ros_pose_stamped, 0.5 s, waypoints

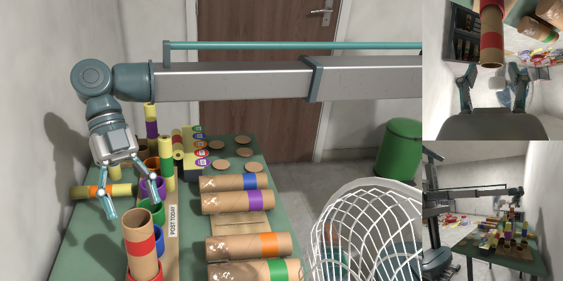R 1014 274 207, -28 61 -74, -90 -44 -3, 64. Base. Camera 923 723 599, -8 -85 -51, -100 9 0
pose: {position: {x: 1.0137, y: 0.2741, z: 0.2075}, orientation: {x: -0.794, y: 0.488, z: 0.301, w: 0.201}}
gripper: {position: 0.0641}
base: {forward: 0.0000, left: 0.0000, turn_left: 0.000}

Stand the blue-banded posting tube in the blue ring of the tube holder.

pose: {position: {x: 0.9550, y: 0.2063, z: 0.2455}, orientation: {x: -0.889, y: 0.400, z: 0.151, w: 0.164}}
gripper: {position: 0.0591}
base: {forward: -0.0002, left: 0.0000, turn_left: 0.000}
